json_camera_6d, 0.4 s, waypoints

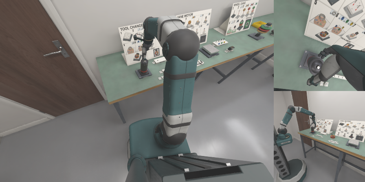R 58 -231 717, -1 92 39, 1 -39 92, 85, tips 15 -3 124, 24 96 125, 7 97 125. Base. Camera 1483, 0 -52 -85
{"arm": {"position": [0.058, -0.231, 0.717], "rotation": [-1.000, -0.013, 0.002, 0.007, -0.394, 0.919], "gripper": 0.085, "thumb": [0.015, -0.003, 0.124], "index": [0.024, 0.096, 0.125], "middle": [0.007, 0.097, 0.125]}, "base": [0.000, 0.000, 0.000]}

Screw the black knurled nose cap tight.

{"arm": {"position": [0.057, -0.229, 0.714], "rotation": [-0.844, 0.514, -0.156, -0.471, -0.568, 0.675], "gripper": 0.068, "thumb": [0.015, 0.006, 0.125], "index": [0.024, 0.089, 0.126], "middle": [0.007, 0.092, 0.125]}, "base": [0.000, 0.000, 0.000]}
